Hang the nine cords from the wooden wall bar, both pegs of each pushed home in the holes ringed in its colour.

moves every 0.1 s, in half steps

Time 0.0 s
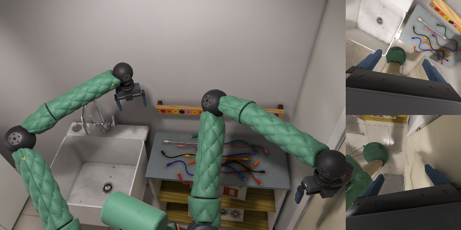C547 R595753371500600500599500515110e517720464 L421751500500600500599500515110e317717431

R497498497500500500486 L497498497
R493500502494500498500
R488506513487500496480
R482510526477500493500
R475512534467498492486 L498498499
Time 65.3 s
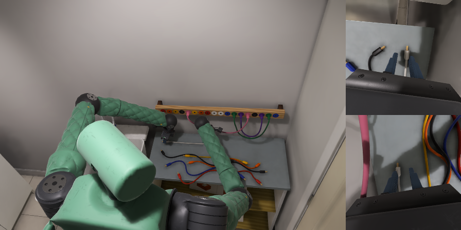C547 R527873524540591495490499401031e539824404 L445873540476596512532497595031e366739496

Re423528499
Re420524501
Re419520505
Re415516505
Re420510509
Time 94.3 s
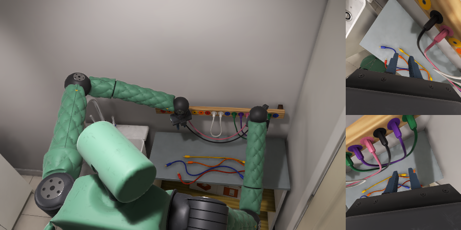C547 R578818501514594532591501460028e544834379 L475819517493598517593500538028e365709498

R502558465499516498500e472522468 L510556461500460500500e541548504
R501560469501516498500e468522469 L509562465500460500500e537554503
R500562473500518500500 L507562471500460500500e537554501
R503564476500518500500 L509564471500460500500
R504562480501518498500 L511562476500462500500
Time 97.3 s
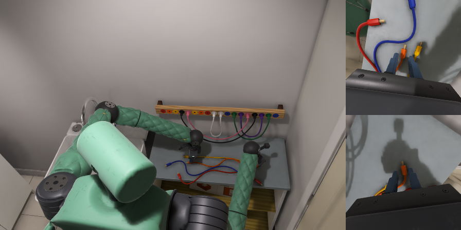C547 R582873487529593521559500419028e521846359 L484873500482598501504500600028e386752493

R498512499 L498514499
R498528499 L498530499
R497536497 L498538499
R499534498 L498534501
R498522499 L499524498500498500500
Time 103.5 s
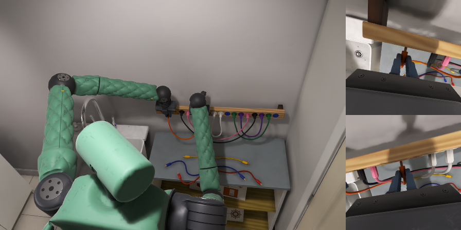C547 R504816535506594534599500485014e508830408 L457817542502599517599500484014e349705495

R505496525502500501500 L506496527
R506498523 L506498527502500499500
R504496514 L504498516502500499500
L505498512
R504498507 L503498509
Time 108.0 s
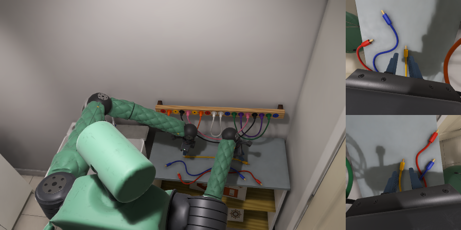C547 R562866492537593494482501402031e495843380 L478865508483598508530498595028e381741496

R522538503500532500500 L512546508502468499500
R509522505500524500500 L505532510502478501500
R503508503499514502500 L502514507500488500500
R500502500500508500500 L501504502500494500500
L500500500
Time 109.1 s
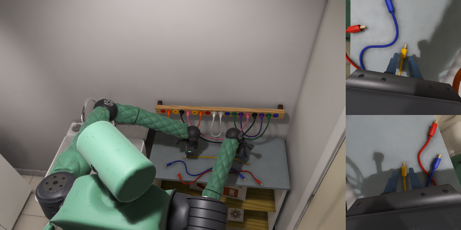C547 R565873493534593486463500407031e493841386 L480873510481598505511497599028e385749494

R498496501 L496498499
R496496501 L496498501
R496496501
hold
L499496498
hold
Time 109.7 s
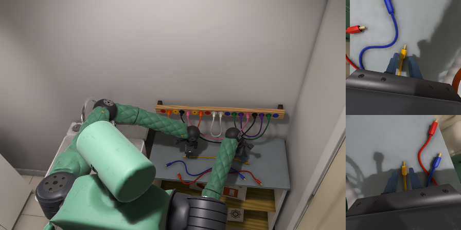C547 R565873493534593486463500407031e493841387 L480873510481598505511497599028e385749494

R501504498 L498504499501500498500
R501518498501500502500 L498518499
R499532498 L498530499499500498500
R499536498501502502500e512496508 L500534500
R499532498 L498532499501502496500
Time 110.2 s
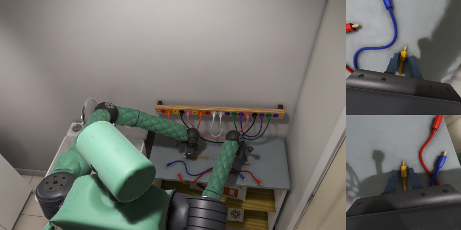C547 R565880493533594487462500408031e493841386 L480880511483598505511497599028e386753493

R501518498 L499520498
R499508498499500502500 L498508499
R498500499
hold
hold
R499496498500500500469 L499496498500500500472
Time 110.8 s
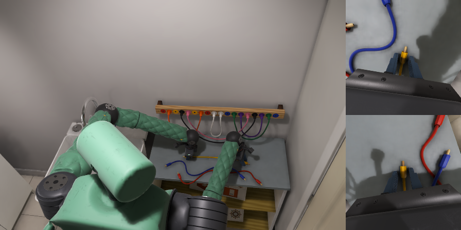C547 R565882494532594486462500408031e494841386 L479882511484599505512496599028e386755492

hold
hold
hold
hold
hold
R499492498502496501500 L499490496501504498500
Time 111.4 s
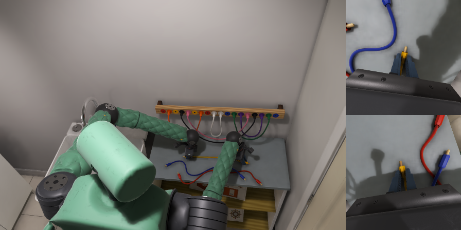C547 R565882493532594486462500408014e494841386 L479882511484599505512497599014e386755492

R498482493502488499500 L500476492501510498500
R499468489502478499500 L500456487502520499500
R498454485502468499500 L499440483502528499500
R491440483504462499500 L494432479502532499500e490452514
R472432481504460499500 L490432478502534499500
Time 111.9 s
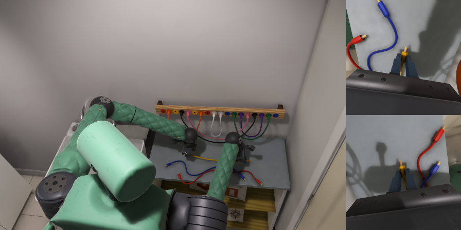C547 R564871490535594498487503401014e495844378 L479869507487599511534494594014e382745495

R456432487502460501500 L485434481502534499500
R440434498502460501500 L478434489502534499500
R432440511504462501500e505502491 L475436501500534500500
R426442517504462501500 L472434508500534500500
R425442519504462501500 L474434509502534499500
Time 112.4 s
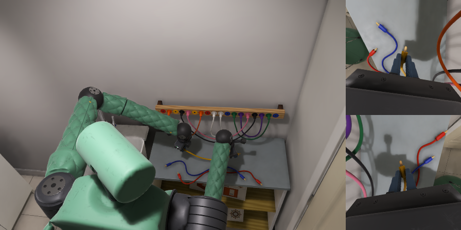C547 R547855492532594513522506403014e495846370 L473853506492598516561492579014e373731498

R423442520504460501500 L476432509502534499500
R423442520504460501500 L476432511502534499500
R423442520504462501500 L476434511501534498500e465450500
R422442522503462503500 L476436511501534498500
R423444525501462502500e510492530 L479438514501534498500
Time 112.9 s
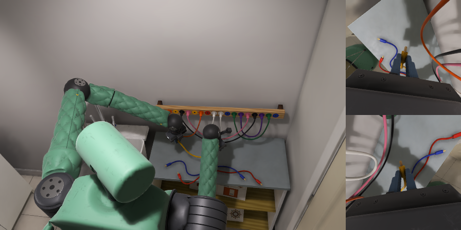C547 R527841498524593526555509417014e494846371 L467836510500598519582490556014e361716498

R425444527501462502500 L478440518501534498500
R422442530501460502500 L481440521501534498500
R422442537503460505500 L483442528502534499500
R426444542503462505500 L488448532502534499500
R430446552503462503500 L492450541501534498500
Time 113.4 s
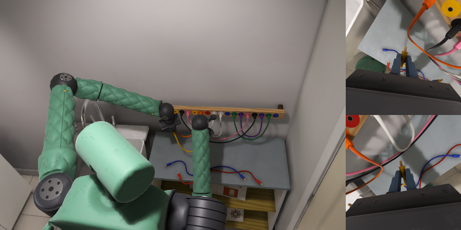C547 R506826508511593534580512441014e495843381 L462822518508598519595487527014e350705496

R438450560501462502500 L496458547501532498500e487484496
R447456570501462504500 L500466554501532496500e490490497
R461466574503462505500 L506478556501534496500
R474476571503464505500 L510486555502534499500
R487482563501466502500 L514492550502534499500
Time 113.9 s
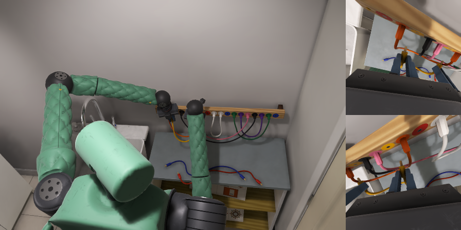C547 R495818527497593536595515471014e497835399 L463816533515598516599485498014e347702495

R495488544501472502500 L514498536502528499500
R498490529501480502500 L512502522501518498500
R496492513501490502500 L510502509501510498500
R498492506502496501500 L506498502
L504496499502502501500
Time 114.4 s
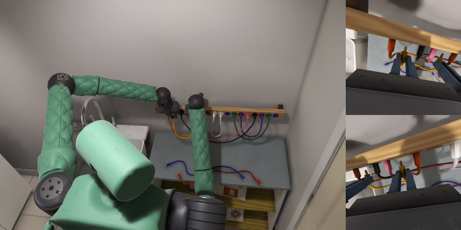C547 R494816533491593536597516484014e500831405 L465817538518597514598484485014e347705495

hold
hold
hold
R501498498
hold
R503498497 L504496495
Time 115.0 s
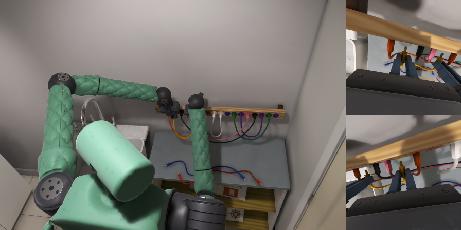C547 R494817534491593536597516484014e500831405 L465817538518597514598484485014e348705495

R504498495
hold
hold
hold
hold
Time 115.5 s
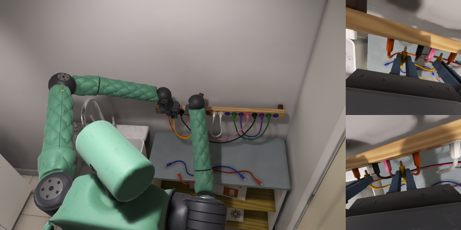C547 R494817533491593536597516484014e500831405 L466817538518597514598484485014e348705495

R505496506 L504498507
R506494514502498501500 L505498518
R508494523 L507498525
R507496525 L507496525
R507498525502500499500 L504496526
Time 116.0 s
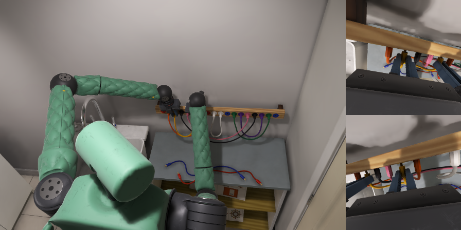C547 R495816538491593536598516485014e501829408 L467816542518597514598484485014e350706496

R506498523 L504498526
R504498514 L504498516
R505498512 L504498514504500499500e516504503
R505498510 L503498509e514500502
R505498506 L502498507e506506502
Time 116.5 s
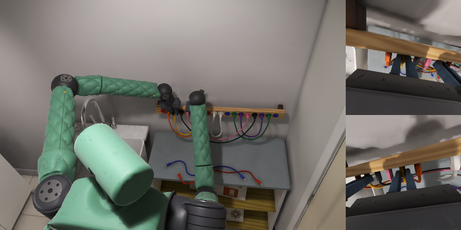C547 R495816539491593535598515485014e502828411 L467816544518598513597484484014e352707496

R503498503 L503498503e508506502
R502498501 L502498501e506508502
R502498499 L502498499e504512501
R501498496502500501514 L501498496502500501514e506510502
Le508510502
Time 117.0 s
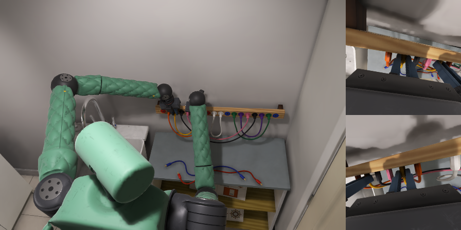C547 R495816539491593536598516485014e502828410 L467816544518597514598485484014e351706496

hold
hold
hold
hold
L502496494
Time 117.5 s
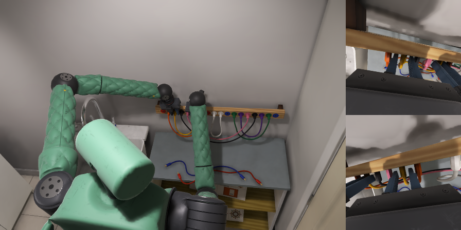C547 R495816539491593536598516485028e501828409 L467817544518597514597485484028e350706496

hold
hold
R502492488502508501500 L499486491498492499500
R500484473501516502500 L493472481498484499500
R501480454502524501500 L488464469500476500500
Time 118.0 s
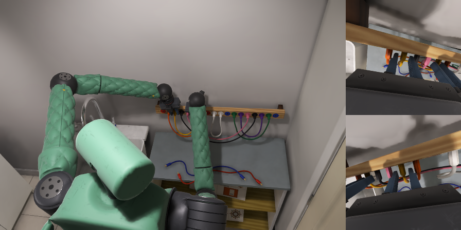C547 R495815537492592538597516480028e500829407 L466814542517597514598484489028e349704495

R506480439502532501500 L486464456501470502500
R513486431502536499500 L488472450501466502500
R520494429501536498500 L487480448499466502500
R526504429499536498500 L486492450499466502500e506490500
R529510432499536498500 L486500450499466504500e512492502
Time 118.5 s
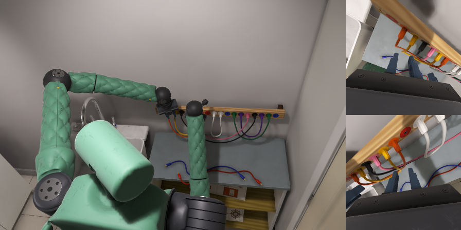C547 R499813520505592539586516451028e494836395 L462809530511598519597485519028e346697494

R531516432499536498500 L486508450499466504500e510504503
R534520435499538498503 L488514450499464504503
R538526438499538498500 L487524454499464504500
R543532442499538498500 L488530457499466504500
R546538447498538499500 L489538461499466504500
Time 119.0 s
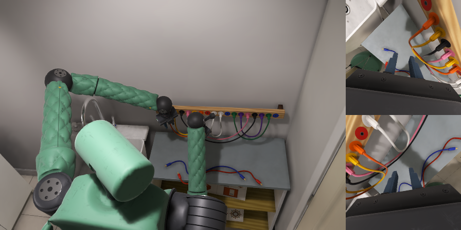C547 R508819503520592534565514425031e489841381 L458814519502598520587489549031e348698495

R548540452496538499500 L492544466499466504500
R549540456497538497500 L492546472499466504500
R549542456497538497500 L491546474499464504500
R548542458496536499500 L493548475499464502500e523536507
R550544459496538499500e492504485 L493550475499466502500
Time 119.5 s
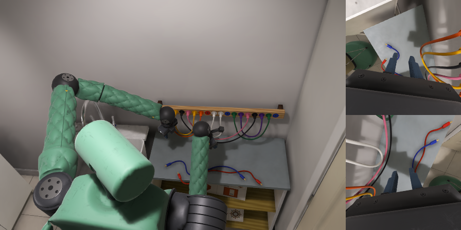C547 R520831492531592522535511407031e485844372 L456827512493598518567492574031e352707496

R551544463498538499500e507506490 L492550477499466504500
R551546463496538499500e514508494 L494552479497464503500
R552544466496540501500e509500499 L495550482498464501500
R552544468496538501500 L493552481498466501500
R550546467498538501500 L491552481498466501500
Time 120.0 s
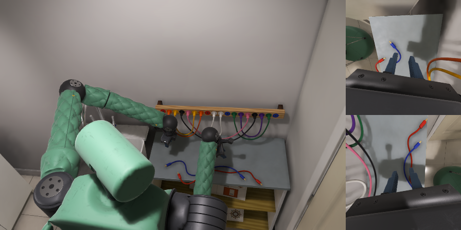C547 R534843483536593507501507400031e485845368 L454841507486598512540495591031e356718497

R550546467498540501500e509500505 L493554481498466501500
R547546468498538501500e516500509 L495550482499466502500
R551546470496538501500e507498512 L494552479498466501500
R549550469496538501500e494496519 L495552484498466501500
R547550470498538501500e498494520 L493556483498464501500
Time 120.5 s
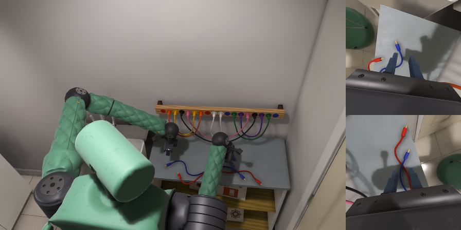C547 R547857476535593492466504406031e485845367 L452856503482598504510497599031e358730496

R542552473499538504500e514496517 L495556484498464501500
R539552474499538504500e515496519 L494554486498466499500
R534550479497538503500e507494525 L498550487498468499500
R521542486497534503500e511494524 L497542489498470499500
R514526490499524502500e514496521 L499528491498478499500
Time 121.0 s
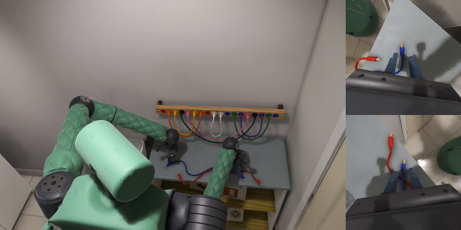C547 R556870470527594479436501423031e486845370 L450870500481598496479500598031e359742495

R509514492499514502500 L498518493500486500500
R505504497501508502500 L499508496
R502500499 L499502496500498500500
hold
R501498498
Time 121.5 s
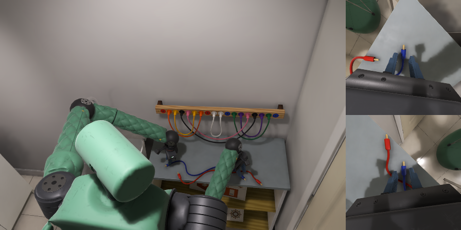C547 R557873470524594477431500428031e486844371 L450873499481598494472500596031e358744494

hold
hold
R501514498502500501500 L500514500
R502530499503500503500 L500528500501500498500
R502538499503502505500 L501538498
R502534499505502504500 L501534498502500499500
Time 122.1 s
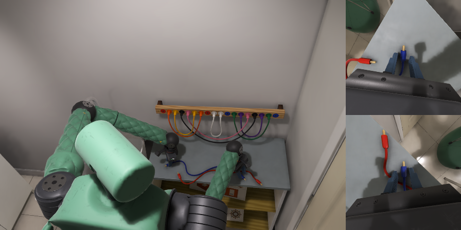C547 R557879470522595478430500428031e486844371 L450880499482598495473500596031e359748493

R499524498505500504500 L501522498502500499500
R499512498 L501512498
L501504498501500498500
hold
hold
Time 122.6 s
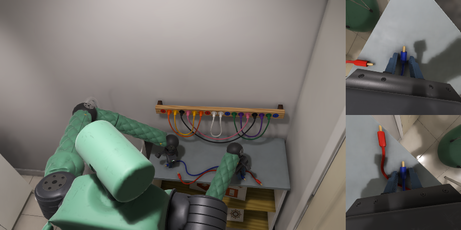C547 R557882470521596480431500428031e485845370 L450882499484599495473500596031e360751493

R501498498502500501469 L500496500500500500469
hold
L501496498
hold
R501496498 L501494498
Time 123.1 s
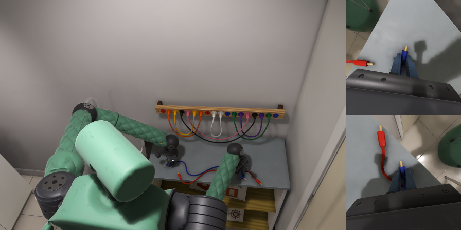C547 R557882470520596481431500428014e485845370 L450882499484599495473500596014e360751493

R500488500500492500500 L501484498500508500500e511492504
R502476501501484498500 L501470498500516500500
R504458499499472498500e534504492 L501450498500524500500
R506446500499466498500e541506490 L501438496500530500500
R508438502500462500500e542504492 L513428498500534500500
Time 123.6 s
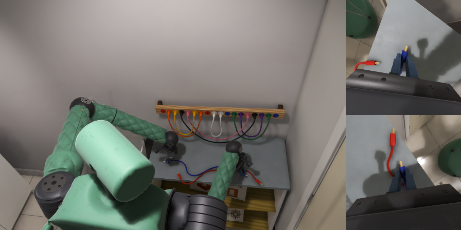C547 R558873470526596485447501415014e490846366 L450872499483599499492500600014e359743494

R511436504500462500500e545502495 L528426498500536500500
R524440505501462498500e555500498 L547434498500534500500
R536444507501462498500e564498503 L560442495500534500500
R541446508500462500500 L569448494499534502500
R543448511500462500500 L571450494499536502500
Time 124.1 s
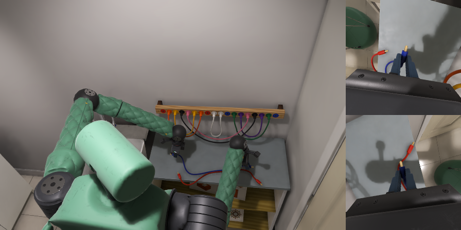C547 R565858473530595495480501402014e503846363 L465856499483599504523501597014e367732497

R545448512501462498500 L571452494502534501500
R543448509501462498500 L571454494502534499500
R543446509501462498500 L573454493501534498500
R543448511500462500500 L569454494500534500500e565476501
R543448511500462500500 L569454494500534500500
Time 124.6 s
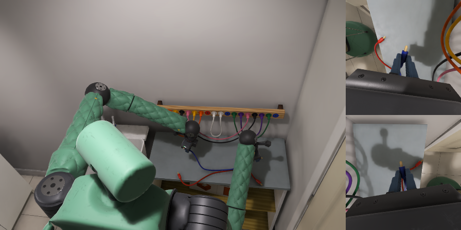C547 R577845476531595506515501401014e521844363 L484845498485599509552500585014e382725498

R543448511500462500500e575480508 L571456494500534500500
R544448513501462498500 L572454497500534500500
R543448515501464498500 L570456496500534500500
R541450517501464498500 L570458496501534498500
R540452521502462499500 L568456502501534498500
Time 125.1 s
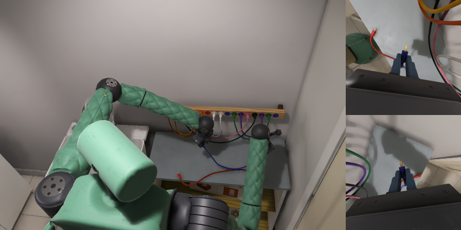C547 R589833480528595516547501412014e539839363 L503834497489599513576500565014e397719497

R538452526502462501500 L570456505500536500500
R536454532500462500500 L571458507500534500500
R536458538501462498500 L571458513501534498500
R535462542501462498500 L571460522501534498500
R530466547502462499500 L567462527500534500500
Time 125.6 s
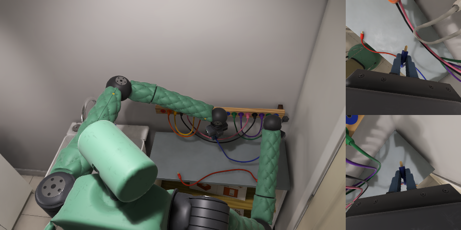C547 R600823490521594525575501433014e554831368 L523824502494599516593500538014e410715495

R528466551502462499500 L565462534500534500500
R523472555501462498500 L560466543501534498500
R520478558500462500500 L555472552502536499500
R517482562502462501500 L546478562502536499500
R513486560502464499500 L536484567501534498500
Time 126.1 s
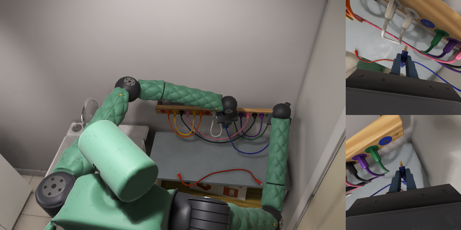C547 R606818506512594532593501463014e566822378 L538817516499599517600500507014e420715492

R509488553502466499500 L526490560501532498500
R505490545501468498500 L516494549502532501500
R499492529501478498500 L506496529502524501500
R497492516502486499500 L502496515500514500500
R496494505 L498496508501506498500
